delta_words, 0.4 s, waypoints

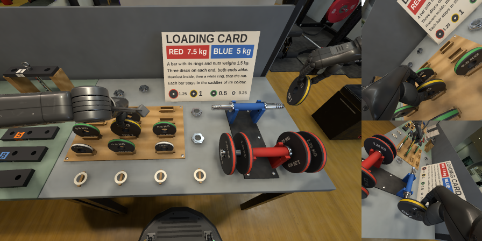R 430 318 415, 2 99 15, -97 -2 25, 2, tips 15 35 124, 16 60 125, 7 45 63, -10 43 56, -22 42 51. L -204 421 319, -15 99 -1, 2 -1 -100, 3, tips 15 -33 124, 16 -58 125, 7 -44 68, -9 -40 60, -21 -39 54. Base. Head -2 47. Camera 1323, 0 79 61, 100 0 0

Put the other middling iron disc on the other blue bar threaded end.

R right 21 down 68 away 1 ccw 14 tipright 1 close 2t504531485i505472486m500500500r500499500l501499500 L right 31 up 63 away 15 cw 13 close 3t505471488i505527486m500500496r500499497l500499498 B500500500
